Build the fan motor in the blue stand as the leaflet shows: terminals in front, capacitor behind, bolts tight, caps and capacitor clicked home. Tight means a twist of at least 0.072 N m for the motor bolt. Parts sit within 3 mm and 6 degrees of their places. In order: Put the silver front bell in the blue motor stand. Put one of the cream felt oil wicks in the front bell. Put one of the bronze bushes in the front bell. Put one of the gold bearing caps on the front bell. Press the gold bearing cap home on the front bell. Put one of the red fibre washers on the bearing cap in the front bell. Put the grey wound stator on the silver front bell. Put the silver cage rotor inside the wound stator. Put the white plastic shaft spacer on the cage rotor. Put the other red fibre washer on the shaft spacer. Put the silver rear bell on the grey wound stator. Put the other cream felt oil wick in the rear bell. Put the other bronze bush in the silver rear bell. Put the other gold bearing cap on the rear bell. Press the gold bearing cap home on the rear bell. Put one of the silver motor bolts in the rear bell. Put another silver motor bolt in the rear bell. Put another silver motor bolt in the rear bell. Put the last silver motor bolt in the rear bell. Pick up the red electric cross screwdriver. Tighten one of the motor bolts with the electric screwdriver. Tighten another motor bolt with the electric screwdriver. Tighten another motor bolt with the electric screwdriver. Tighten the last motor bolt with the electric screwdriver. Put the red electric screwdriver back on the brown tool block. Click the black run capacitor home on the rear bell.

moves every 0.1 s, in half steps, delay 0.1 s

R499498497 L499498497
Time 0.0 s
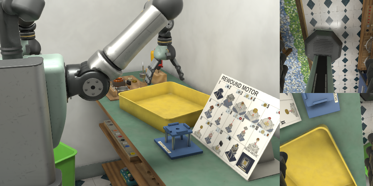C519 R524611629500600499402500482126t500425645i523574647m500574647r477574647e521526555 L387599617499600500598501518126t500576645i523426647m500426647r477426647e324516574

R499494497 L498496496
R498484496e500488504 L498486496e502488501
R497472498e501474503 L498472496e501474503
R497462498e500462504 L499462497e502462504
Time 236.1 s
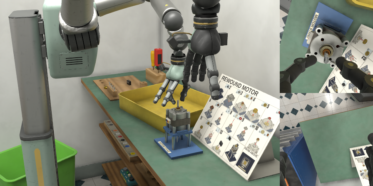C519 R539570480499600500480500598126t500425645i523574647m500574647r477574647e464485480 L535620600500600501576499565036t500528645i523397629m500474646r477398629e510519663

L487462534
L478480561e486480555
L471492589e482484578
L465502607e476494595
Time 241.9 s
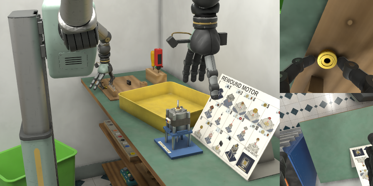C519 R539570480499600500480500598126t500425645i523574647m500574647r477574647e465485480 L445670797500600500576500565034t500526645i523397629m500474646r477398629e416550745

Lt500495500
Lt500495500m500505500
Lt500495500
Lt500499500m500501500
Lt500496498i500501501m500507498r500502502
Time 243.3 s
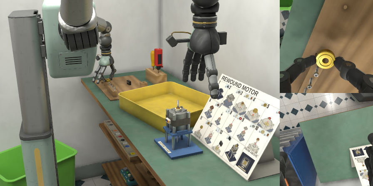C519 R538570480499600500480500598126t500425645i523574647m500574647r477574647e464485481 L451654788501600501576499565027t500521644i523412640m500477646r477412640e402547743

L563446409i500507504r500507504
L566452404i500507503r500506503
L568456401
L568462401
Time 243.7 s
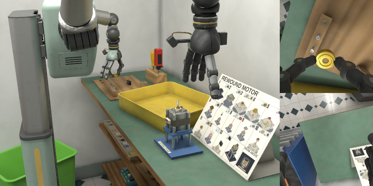C519 R539570480499600500480500598126t500425645i523574647m500574647r477574647e465485481 L465642768501600501576499565027t500521645i523421644m500477646r477419644e401546742

L567464402r500502501
L567466402497500501500
L567468402
L560470410
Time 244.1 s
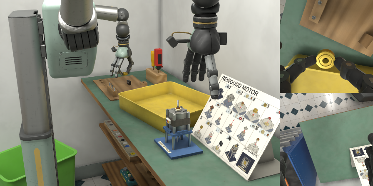C519 R539570480499600500480500598126t500425645i523574647m500574647r477574647e464485481 L480634747500600501576499565027t500521645i523423645m500477646r477421645e412545745

L553472418
Re500500500 L553472418e570484507
L558472406e584474503
L564468396e598466499
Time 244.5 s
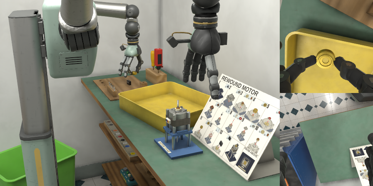C519 R539570480499600500480500598126t500425645i523574647m500574647r477574647e464485480 L492629729500600501576499565027t500521645i523423645m500477646r477422645e426542746

L562470386e610454490
L559474388e613438478
L554474388500500500500e614434467
L550476388e614444456
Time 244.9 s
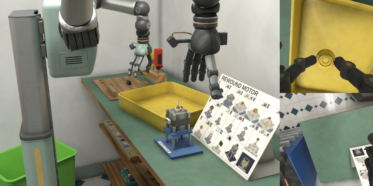C519 R539571480499600500480500598126t500425645i523574647m500574647r477574647e464485480 L505623705500600501576499565027t500521645i523423645m500477646r477422645e450530742

L547480384e610444447
L545482385e603452440
L541484383e601464432
L537486382
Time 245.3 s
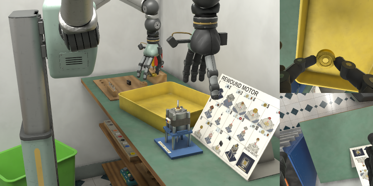C519 R539570480499600500480500598126t500425645i523574647m500574647r477574647e464485481 L516619680500600502576499565027t500521645i523423645m500477646r477422645e474520729

L534488379
L532490379
L528492377
L526492376e573492399
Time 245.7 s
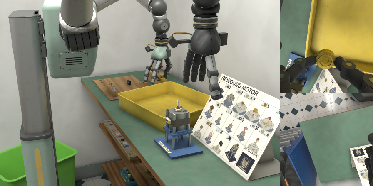C519 R539570480499600500480500598126t500425645i523574647m500574647r477574647e464485481 L524617654500600502576499565027t500521645i523423645m500477646r477422645e493518710

L524494380e564494396
L524494380e556500394
L524494380e548504391
L524494384e535486386
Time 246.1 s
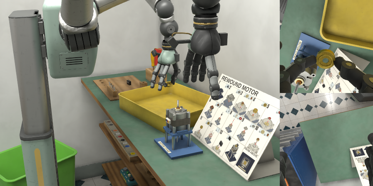C519 R539571480499600500480500598126t500425645i523574647m500574647r477574647e464485481 L530616627500600502576499565027t500521645i523423645m500477646r477422645e505517687

L523494390e524482384
L519494404e516494402
L513496426
L509496450497500501500
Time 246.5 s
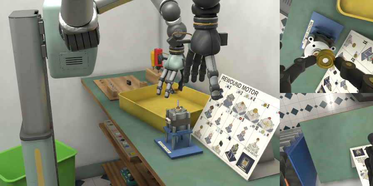C519 R539571480499600500480500598126t500425645i523574647m500574647r477574647e464485480 L535615604500600502576499565027t500521645i523423645m500477646r477422645e509515665

L506498471
L501498487
L498498496
hold
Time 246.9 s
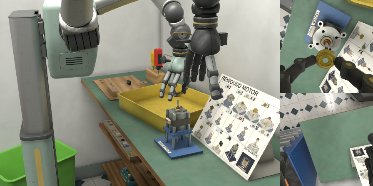C519 R539570480499600500480500598126t500425645i523574647m500574647r477574647e464485481 L536615598500600501576500565027t500521645i523423645m500477646r477422645e509516661

hold
L497506505
L496512507
L496518507
L495520509
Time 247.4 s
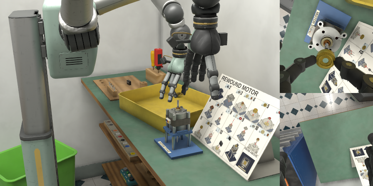C519 R539570480499600500480500598126t500425645i523574647m500574647r477574647e464485481 L536617598500600501576499565027t500521645i523423645m500477646r477422645e510517662

L496518507
L495514504
L496510502
L496508502
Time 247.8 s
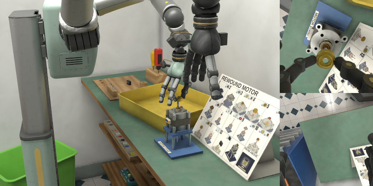C519 R539570480499600500480500598126t500425645i523574647m500574647r477574647e464485480 L536621599500600501576500565027t500521645i523423645m500477646r477422645e510519662

hold
hold
hold
L495498504
L494498506
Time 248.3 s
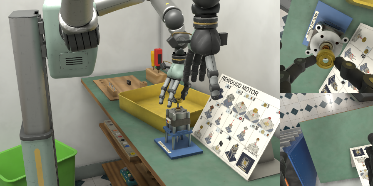C519 R539570480499600500480500598126t500425645i523574647m500574647r477574647e464485480 L536622599500600501576500565027t500521645i523423645m500477646r477422645e511520662

hold
L496500502
L496502502
L496504502
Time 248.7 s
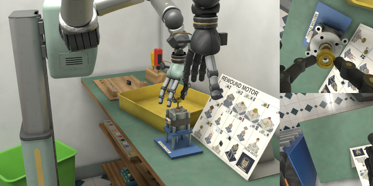C519 R539570480499600500480500598126t500425645i523574647m500574647r477574647e464485481 L535622600500600501576499565027t500521645i523423645m500477646r477422645e511520663

L499504502
L499504502
hold
hold
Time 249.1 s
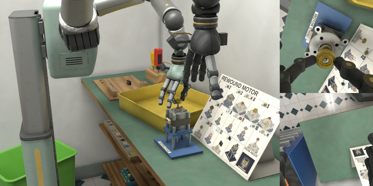C519 R539570480499600500480500598126t500425645i523574647m500574647r477574647e464485481 L535623600500600501576500565027t500521645i523423645m500477646r477422645e511521663

hold
L497504501
L497512501
L496520502
L496524502
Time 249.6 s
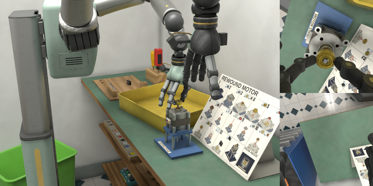C519 R539570480499600500480500598126t500425645i523574647m500574647r477574647e464485481 L535625600500600501576499565027t500521645i523423645m500477646r477422645e511522662

L497522501
L499516502
hold
L496500502
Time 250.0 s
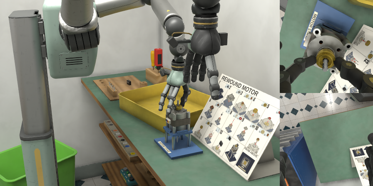C519 R539570480499600500480500598126t500425645i523574647m500574647r477574647e464485481 L535629600500600501576500565027t500521645i523423645m500477646r477422645e512525662

hold
hold
Lt500495499m500509497
Lt500498499m500503499
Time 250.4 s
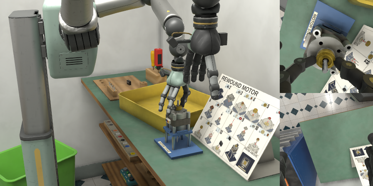C519 R539570480499600500480500598126t500425645i523574647m500574647r477574647e464485481 L535629600500600501576500565027t500522645i523423645m500477646r477422645e512525662

Lt500501500m500499500
hold
Lt500501500m500499500
Lt500501500m500499500
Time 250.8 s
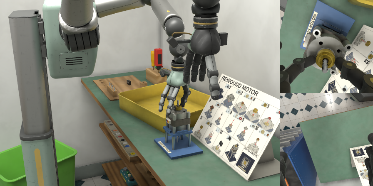C519 R539570480499600500480500598126t500425645i523574647m500574647r477574647e464485481 L535629600500600501576500565030t500523645i523423645m500475646r477422645e512525662

Lt500504500i500497499m500497500r500497499
Lm500498500
Lt500504500i500488494m500499500r500488493
Li500486492r500484490
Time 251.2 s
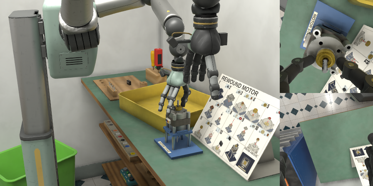C519 R539570480499600500480500598126t500425645i523574647m500574647r477574647e464485481 L535629600500600501576500565035t500526645i523419643m500473646r477418643e512525662

L497496501i500486492r500484489
L497486501i500488491r500488491
L497478501i500490492r500492494
L496482502i500492494r500495496
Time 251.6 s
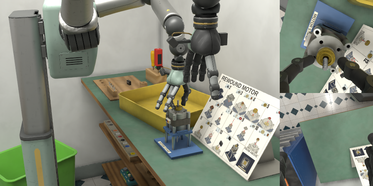C519 R539570480499600500480500598126t500425645i523574647m500574647r477574647e464485481 L535627600500600501576499565037t500528645i523403633m500473646r477401632e512523662

Lr500497497
hold
Lr500499499
Lt500498500m500501500
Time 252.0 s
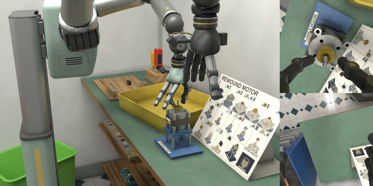C519 R539570480499600500480500598126t500425645i523574647m500574647r477574647e464485481 L535626600500600501576500565037t500528645i523398629m500473646r477397629e511523663

Lt500495500m500505500
L496498500t500492500m500508500
Lt500495500m500510500
Lt500495500m500505500
L496500502t500498500
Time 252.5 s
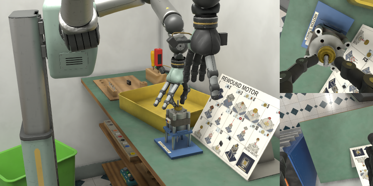C519 R539570480499600500480500598126t500425645i523574647m500574647r477574647e464485480 L535626600500600501576500565022t500521645i523398629m500482647r477397629e511523662

Lt500490497i500501501m500514495r500502502
L497500501t500499500i500500499m500501500r500499500
L497502501t500496499m500506498r500500501
L497508501t500486494i500502502m500520491r500503503e500498488
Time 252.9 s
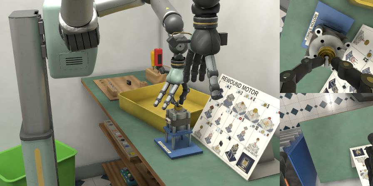C519 R539570480499600500480500598126t500425645i523574647m500574647r477574647e464485481 L535627600500600501576500565012t500517644i523400631m500487645r477397629e512523662

L498512503t500501501i500496497m500497502r500500499e501502487
L498514503i500496496m500492504r500499499e502510492
L496518502t500505503i500497497m500489504
L496524502t500506503i500497498m500488504
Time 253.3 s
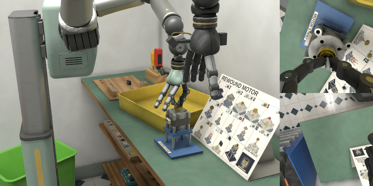C519 R538570480499600500480500598126t500425645i523574647m500574647r477574647e464485481 L535628600501600501576499565004t500513643i523400631m500492643r477398629e511523662

L496528502502500501500t500507504i500498498m500486505
L495528501t500509504m500486505
Lt500510505i500499499m500485506
L495518501t500511505m500483506
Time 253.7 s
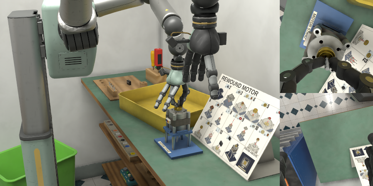C519 R538570480499600500480500598126t500425645i523574647m500574647r477574647e464485481 L535628600501600502576498565004t500512642i523398629m500491643r477397629e512523661

L495508501t500512506m500482507
L495498501t500513506m500480507
L495488501t500510504m500479507
L493488500t500499499m500481506
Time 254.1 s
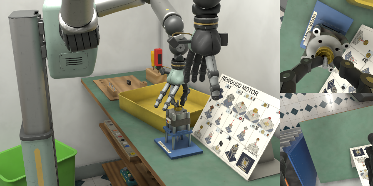C519 R539571480499600500480500598126t500425645i523574647m500574647r477574647e464485481 L536627600500600502576499565022t500523648i523398629m500483647r477397629e511522661

Lt500495498m500487504
Lt500495498m500507498
Lm500513496
Lt500498499
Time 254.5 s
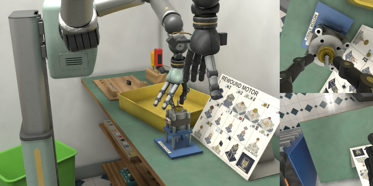C519 R539570480499600500480500598126t500425645i523574647m500574647r477574647e464485481 L535626599500600502576499565024t500519646i523398629m500477649r477397629e511522661

R498490503e507492500 L498492503e501494498
R496478502e507480500 L496478502m500503499e502480497
R496464502e507466500 L497464501e500466496
R495452501e506458501 L497452501e499458497
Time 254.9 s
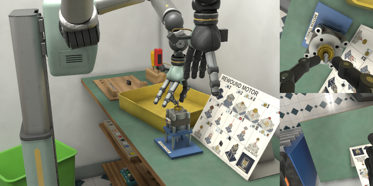C519 R539566480499600500480500598126t500425645i523574647m500574647r477574647e464481481 L535622600500600502576499565017t500518645i523398629m500484647r477397629e511517662

R497442501e506452506 L497444501e498452499
R497448501e507456504 L496450502e499456497
R496458502e506460501 L498458503e500462496
R498462503e507460500 L499460502e500462496
